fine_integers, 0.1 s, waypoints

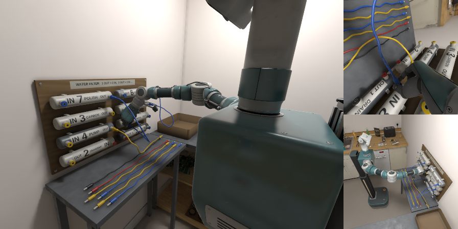R 749 -232 188, 63 -23 -74, -14 90 -40, 3, tips 23 34 124, 17 59 126, 7 45 63, -10 43 56, -22 42 51. Base. Camera 10 314 505, 58 -77 -27, -79 -61 5
74884,-23204,18765,-3602,24262,-4485,287,2285,3429,12416,1675,5902,12561,685,4530,6307,-1037,4259,5612,-2215,4196,5096,0,0,0

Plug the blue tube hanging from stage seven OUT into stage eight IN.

74503,-23357,18593,-3560,24240,-4481,535,2193,3274,12416,1578,6152,12553,684,4532,6297,-1048,4271,5597,-2176,4201,5085,0,0,0
